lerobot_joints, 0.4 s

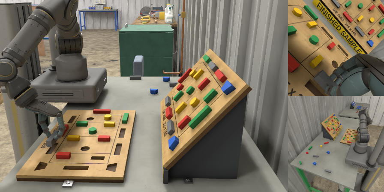R joints 69 48 -35 91 67 73 -132, 126 -439 63, 0 0 -100, 100 0 0, 10, tips 13 28 104, 17 51 105, 3 51 105. Torso joints 591. Base. Camera 424 -1124 433, -5 94 -34, 100 5 -1
{"j1.pos": 69.1, "j2.pos": 47.6, "j3.pos": -34.8, "j4.pos": 90.6, "j5.pos": 67.0, "j6.pos": 73.2, "j7.pos": -131.9, "grip.pos": 13, "thumb_x.pos": 12.7, "thumb_y.pos": 28.0, "thumb_z.pos": 104.1, "index_x.pos": 17.4, "index_y.pos": 50.9, "index_z.pos": 105.1, "middle_x.pos": 3.0, "middle_y.pos": 50.9, "middle_z.pos": 105.5, "t1.pos": 591.5, "forward.pos": 0.0, "left.pos": 0.0, "turn_left.pos": 0.0}

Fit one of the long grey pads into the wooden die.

{"j1.pos": 70.6, "j2.pos": 49.9, "j3.pos": -34.1, "j4.pos": 89.2, "j5.pos": 67.7, "j6.pos": 73.1, "j7.pos": -133.2, "grip.pos": 0, "thumb_x.pos": 13.9, "thumb_y.pos": 43.2, "thumb_z.pos": 98.7, "index_x.pos": 17.0, "index_y.pos": 41.5, "index_z.pos": 101.9, "middle_x.pos": 3.7, "middle_y.pos": 45.2, "middle_z.pos": 102.9, "t1.pos": 591.5, "forward.pos": -0.2, "left.pos": -0.1, "turn_left.pos": 0.0}
